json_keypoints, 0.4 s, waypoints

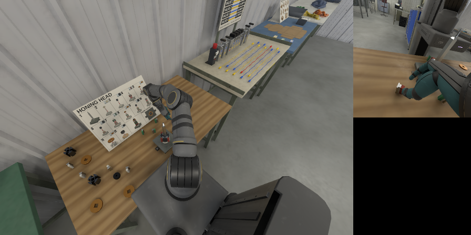R 395 -245 77, -20 -40 -89, -86 51 -4, 16, tips 13 19 104, 13 59 106, 5 37 62. Base. Camera -8 105 762, 42 -43 -80, -72 -70 0
{"arm": {"points": [419.5, -196.0, 184.5, 410.5, -253.8, 78.1, 379.5, -235.2, 76.8], "thumb": [12.8, 19.2, 104.1], "index": [12.5, 59.3, 105.8], "middle": [5.3, 36.7, 62.0]}, "base": [0.0, 0.0, 0.000]}

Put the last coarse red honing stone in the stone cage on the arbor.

{"arm": {"points": [414.7, -188.4, 170.2, 408.2, -246.8, 64.0, 375.4, -231.7, 63.9], "thumb": [12.9, 20.0, 104.1], "index": [12.4, 59.0, 105.8], "middle": [5.2, 36.9, 61.7]}, "base": [0.1, -0.1, 0.000]}
